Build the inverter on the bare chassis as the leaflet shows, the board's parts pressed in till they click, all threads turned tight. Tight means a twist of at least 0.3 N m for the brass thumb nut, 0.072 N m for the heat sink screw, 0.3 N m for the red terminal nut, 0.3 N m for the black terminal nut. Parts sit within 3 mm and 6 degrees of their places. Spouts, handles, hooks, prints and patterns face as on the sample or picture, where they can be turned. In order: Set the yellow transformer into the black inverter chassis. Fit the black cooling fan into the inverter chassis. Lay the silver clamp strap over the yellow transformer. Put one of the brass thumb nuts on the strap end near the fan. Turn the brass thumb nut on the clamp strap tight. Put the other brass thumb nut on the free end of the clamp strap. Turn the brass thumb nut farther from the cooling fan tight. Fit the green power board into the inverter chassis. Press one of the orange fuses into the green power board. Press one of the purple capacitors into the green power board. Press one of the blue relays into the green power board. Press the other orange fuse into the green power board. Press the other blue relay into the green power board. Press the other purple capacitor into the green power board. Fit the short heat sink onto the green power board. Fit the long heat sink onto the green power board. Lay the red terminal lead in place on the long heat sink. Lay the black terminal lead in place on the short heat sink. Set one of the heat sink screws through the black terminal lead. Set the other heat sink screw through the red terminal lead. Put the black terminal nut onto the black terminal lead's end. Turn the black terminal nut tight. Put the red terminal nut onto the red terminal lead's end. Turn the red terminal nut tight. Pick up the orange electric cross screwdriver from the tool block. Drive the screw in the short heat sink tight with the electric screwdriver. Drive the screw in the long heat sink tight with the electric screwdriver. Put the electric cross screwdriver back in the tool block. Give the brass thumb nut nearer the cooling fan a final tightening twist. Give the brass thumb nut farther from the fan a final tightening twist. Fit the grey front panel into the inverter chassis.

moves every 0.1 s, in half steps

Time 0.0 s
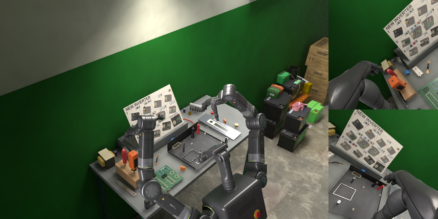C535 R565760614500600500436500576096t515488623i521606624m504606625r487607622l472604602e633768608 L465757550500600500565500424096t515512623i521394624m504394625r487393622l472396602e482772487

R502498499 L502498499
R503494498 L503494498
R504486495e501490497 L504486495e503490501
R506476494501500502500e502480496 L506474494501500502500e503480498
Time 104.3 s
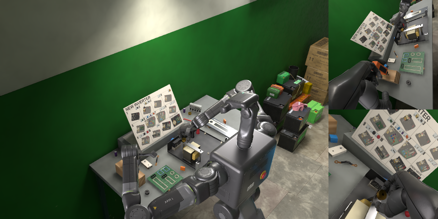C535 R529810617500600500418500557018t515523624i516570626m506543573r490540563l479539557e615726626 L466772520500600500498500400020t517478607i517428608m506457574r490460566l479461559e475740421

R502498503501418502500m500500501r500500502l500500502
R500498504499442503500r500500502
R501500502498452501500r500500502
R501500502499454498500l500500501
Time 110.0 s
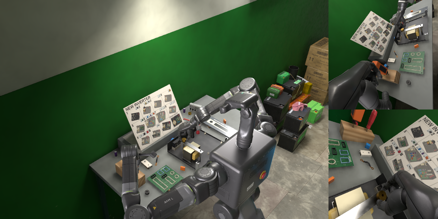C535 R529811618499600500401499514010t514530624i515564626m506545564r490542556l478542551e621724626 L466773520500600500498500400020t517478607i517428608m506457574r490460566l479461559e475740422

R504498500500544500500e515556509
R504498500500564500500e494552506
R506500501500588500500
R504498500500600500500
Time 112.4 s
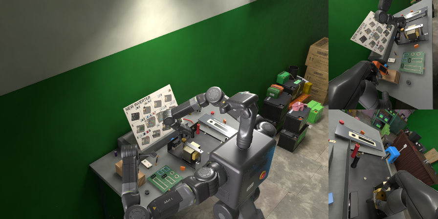C535 R529811618500600500598500517011t515528624i515564625m506545563r490543556l478542551e570724607 L466772520500600500498500400020t517478607i517428608m506457574r490460566l479461559e475740422

R503498498500476500500t500499500i500501500m500500501r500499500e510502508
R504498500500442500500t499498500i499502500e528510525
R506500501500410500500t500498500i500502500e548520541
R503498501501394502500t500496500i500504500m500500501r500500501l500499501
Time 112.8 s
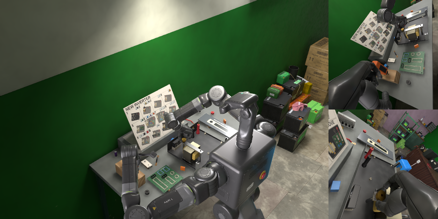C535 R529811618500600500584500555015t515526624i515566626m506545564r490542556l478542551e576726611 L466772520500600500498500400020t517478607i517428608m506457574r490460566l479461559e475740422

R503498501501390502500t499496500m500498504r500499504l500500503
R500496500500390500500t500499500m500498505l500499504e558488532
R500498500500392500500m500499507r500499507l501497504
R503500501501394502500t500501500m500500503l501498504
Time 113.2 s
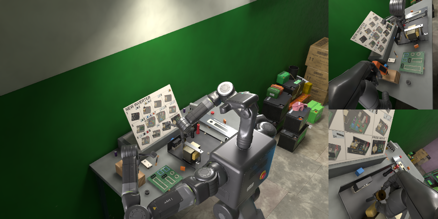C535 R529811618500600499517501599018t515523624i515570626m506543569r490540561l478540555e589723618 L466773520500600500498500400020t517478607i517428608m506457574r490460566l479461559e475740422

R503498501501392502500m500500502r500500504l501499504e589506535
R503498501501392502500m500500502r500500502l501500502e605522537
R504498500501392502500r500500502l500500502e608530531
R503498501501390502500m500500502l500500501e604522521
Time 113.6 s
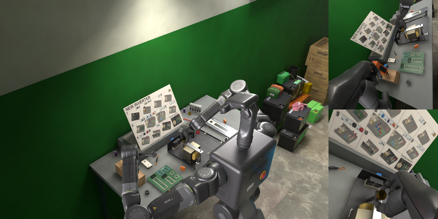C535 R529811618500600500449500586018t515524624i515570626m506542572r490540565l479539559e609726625 L466773520500600500498500400020t517478607i517428608m506457574r490460566l479461559e475740422

R504498502500394500500m500501502
R502500503500416500500
R499498503499436503500
R501500502498448501500e497462492
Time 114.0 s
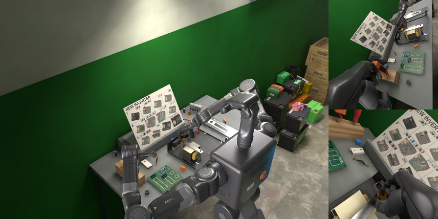C535 R529811617500600500406500533018t515524624i515570626m506543574r490540566l478539559e620725626 L466772520500600500498500400020t517478607i517428608m506457574r490460566l479461559e475741421

R501498502500450500500
R501496502500454500500e476462489
R500496504501462502500
R499498503501466502500
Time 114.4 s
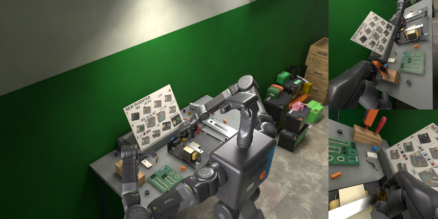C535 R529811618500600500400500495018t515524624i515570626m506543574r490540566l478539559e617718625 L466772520500600500498500400020t517478607i517428608m506457574r490460566l479461559e475740421

R503500501500466500500e534566516
R504500500500464500500
R506498501500464500500e520558509
R503498501500456500500
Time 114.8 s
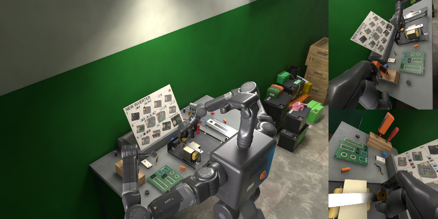C535 R529811618500600500405500470018t515524624i515570626m506543574r490540566l478539559e623731627 L466772520500600500498500400020t517478607i517428608m506457574r490460566l479461559e475740421

R502500499500438500500
R499500498500424500500
R500498500501410502500e443536496
R501498502501398502500
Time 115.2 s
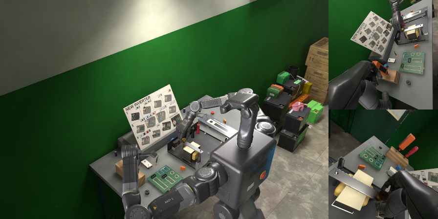C535 R529811618500600500433500426018t515524624i515570626m506543574r490540566l478539559e616741627 L466772520500600500498500400020t517478607i517428608m506457574r490460566l479461559e475740421

R502498499500392500500
R502500499502390499500e394512475
R502498499503390501500
R502498499504390500500e400498462
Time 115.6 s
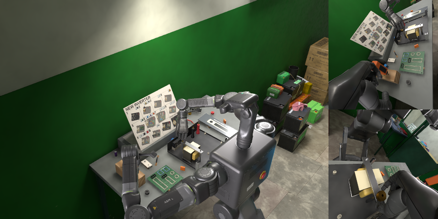C535 R529811618498600499507499400018t515524624i515570626m506543574r490540566l478539559e595745623 L466773520500600500498500400020t517478607i517428608m506457574r490460566l479461559e475741422

R503498501503390498500
R504498502503392498500e422492460
R504498502503406498500
R505496504504428500500
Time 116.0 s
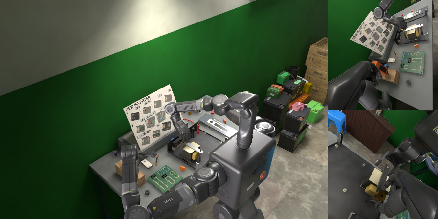C535 R529811617499600499574500433018t515524624i515570626m506543574r490540566l478539559e580744615 L466773520500600500498500400020t517478607i517428608m506457574r490460566l479461559e475741421

R504498502503456501500
R504498502502482499500
hold
hold
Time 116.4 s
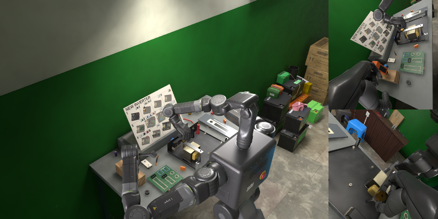C535 R529811618500600500586500449018t515524624i515570626m506543574r490540566l478539559e578743614 L466772520500600500498500400020t517478607i517428608m506457574r490460566l479461559e475741422

Rt500501500i500498500
Rt500505500i500494500
R503498501501502502500t500505500i500494500
Rt500505500i500494500
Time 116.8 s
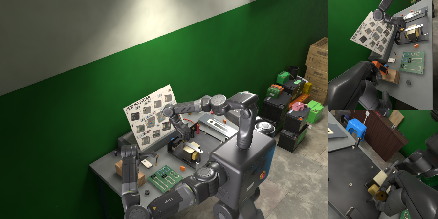C535 R529811618499600500586501449013t515527625i515566626m506543574r490540566l478539559e578743614 L466772520500600500498500400020t517478607i517428608m506457574r490460566l479461559e475741422

R503498501500504500500t500499500i501493500
R503498501500508500500t500504499i500495499
R503500501500522500500t501510497i501490496m500500498r500500498l501500498e501498502
R503500501498542501500t501517495i502485494m500500497r500500497
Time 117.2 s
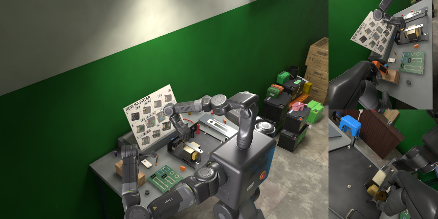C535 R529811618500600500579501439010t514528624i515563625m506544573r490540565l479539558e578743614 L466772520500600500498500400020t517478607i517428608m506457574r490460566l479461559e475741422

R502498499498570501500t503517495i503485494m500500497l501500497
R503498501498594501500i503484495m500500497r500500497e553510530
R504498500500604500500m500500497r500500497l501500497
R504498500500606500500m500500497r500500497e589500538
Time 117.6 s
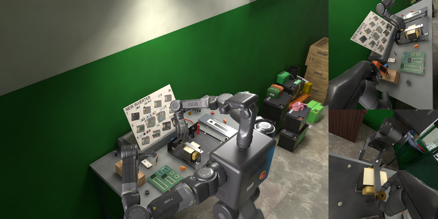C535 R529811618500600500532500405010t514529624i516563625m507544570r490540562l479539556e589745620 L466773520500600500498500400020t517478607i517428608m506457574r490460566l479461559e475741422

R504498500499608503500t503515496m500500497r500500497l500500498
R504498500499608503500m500500497r500501497l500500498e606490532
R504498500498606501500
R504498500498606501500t504515496m500500497r500501498l500501498e593478516
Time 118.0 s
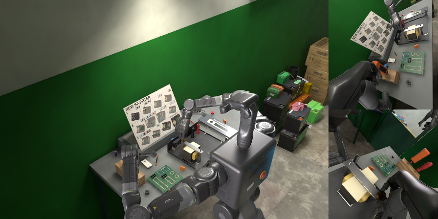C535 R529811618500600500446500416010t514529624i516563625m507544566r490541558l479539553e610743627 L466772520500600500498500400020t517478607i517428608m506457574r490460566l479461559e475740421

R504498500499596503500
R504498500501588502500e557460504
R504500500500576500500m500501498r499501499l500501499
R504500500500562500500
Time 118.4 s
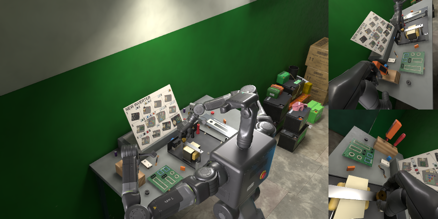C535 R529811618500600500409500458010t514529624i516564626m507544563r490541557l478540552e622735628 L466772520500600500498500400020t517478607i517428608m506457574r490460566l479461559e475740421

R504500500501550502500e504446495
R506500498501544502500t505515496r500501499l500501500
R506498498500544500500e494462494
R505500497499546498500e502492499
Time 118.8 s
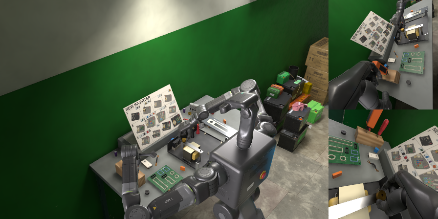C535 R529811618499600500400499497010t515530624i516564626m507545562r490542556l478542551e622726626 L466772520500600500498500400020t517478607i517428608m506457574r490460566l479461559e475740421

R505500497500548500500e514520503
R505500497502548499500e513544506
R505500497502550499500e512552507
R505500497500560500500
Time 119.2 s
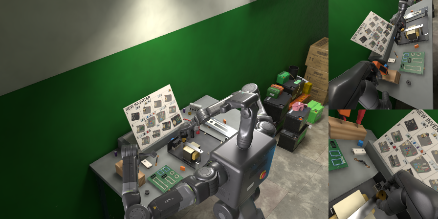C535 R529811618499600499406500534010t515530624i516564626m507545562r490542556l478542551e624733627 L466772520500600500498500400020t517478607i517428608m506457574r490460566l479461559e475740421

R503500498500580500500
R503500498502596499500e442524499
R503500498502606499500
R502500496502608499500e404516488
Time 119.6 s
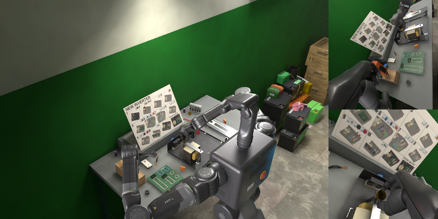C535 R529811618499600499451500587010t516530624i516564626m507545562r490542556l478542551e614739627 L466772520500600500498500400020t517478607i517428608m506457574r490460566l479461559e475741422

R502498499499608498500
R502498499499608498500
R502500499501606497500e411524472
R503500498501608497500e413500468
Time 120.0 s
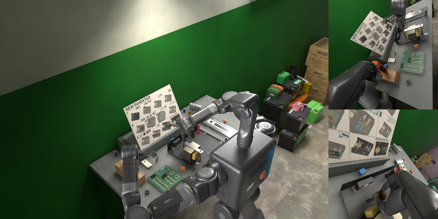C535 R529811618499600500528501596010t516529624i516564626m507545562r490542556l478542551e596743623 L466773520500600500498500400020t517478607i517428608m506457574r490460566l479461559e475740422

R503500498501606497500e418472465
R502500499501608497500e419454459
R502500499499608498500e432458461
R503498501500596500500e452474469
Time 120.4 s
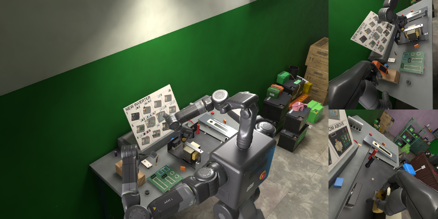C535 R529811618499600500588500548010t517529624i516564626m507545562r490542556l478542551e580735615 L466773520500600500498500400020t517478607i517428608m506457574r490460566l479461559e475740422

R503498498500564500500e467480474
R503500498497536499500e458448465
R503500501498528501500t501514496r500501500e458432456
R503498501501524502500e468456466
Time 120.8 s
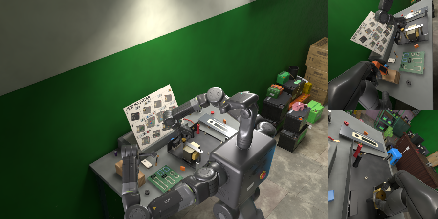C535 R529811618499600501598501520010t516529624i516564626m507545562r490543556l478542551e572726608 L466772520500600500498500400020t517478607i517428608m506457574r490460566l479461559e475740422

R503498501
hold
hold
hold
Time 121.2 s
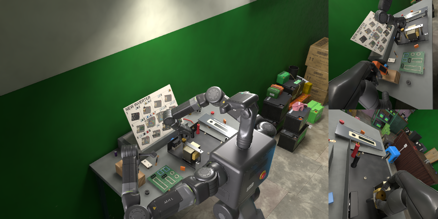C535 R529811618499600500599501517010t516529624i516564626m507545562r490543556l478542551e570724606 L466772520500600500498500400020t517478607i517428608m506457574r490460566l479461559e475740422

Rt501509498i501490497
R503498501500498500500t500502500i500498500
R503498501500490500500t500499500i500501500
R503500501500476500500t500499500i500502500e512508511
R504500500500442500500t500498500i500502500e528520529
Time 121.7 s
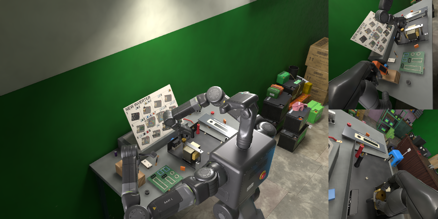C535 R529811618500600500595500530013t516527625i516566626m507545562r490543556l478542551e571724607 L466773520500600500498500400020t517478607i517428608m506457574r490460566l479461559e475741422

R504500500500410500500t500498500i500502500e544518539
R503496501500394500500t500496500i500503500
R503498501500392500500t500496499e545482526
R502496499501394502500t500499500i500502500m500499504r500498503l501498502e559492533
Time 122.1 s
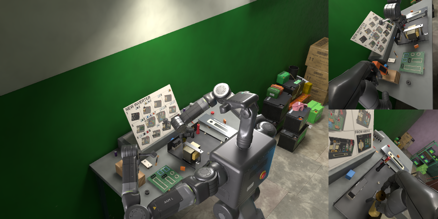C535 R529811618500600500546500589019t516523624i516569626m507545562r490543556l478542551e581724614 L466772520500600500498500400020t517478607i517428608m506457574r490460566l479461559e475740422

R502498499501392502500m500499506r500499503l500499502
R503498501501394502500t499501500m500500506r500498507l501498505
R503498501500394500500m500500506r500499505l500500504e590504537
R503498501500394500500m500500506r500500504l500499502e603524538
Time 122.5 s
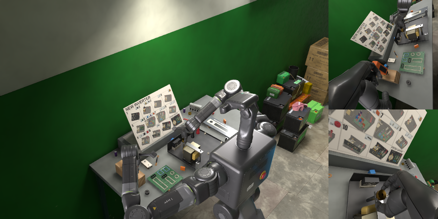C535 R529811618500600499470501595018t515524624i516570626m507544570r490541563l478540556e597723622 L466772520500600500498500400020t517478607i517428608m506457574r490460566l479461559e475741422

R503500501501394502500m500499504r500500502l500500502e609528532
R503500501501392502500i499500499m500500502r500500502e605522523
R503498501501396502500m500500501
R502498503501412502500r500499501l501500502
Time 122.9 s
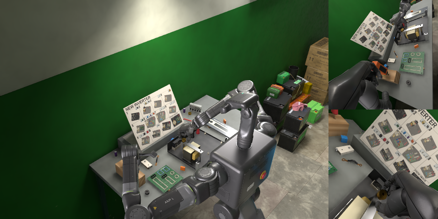C535 R529811617500600500416500554018t515524624i515570625m507543573r490541565l478540558e618727626 L466772520500600500498500400020t517478607i517428608m506457574r490460566l479461559e475741421

R501500502498428501500r500499501e518468495
R501500502497438499500
R501498502500446500500
R500496504501456502500e486474493
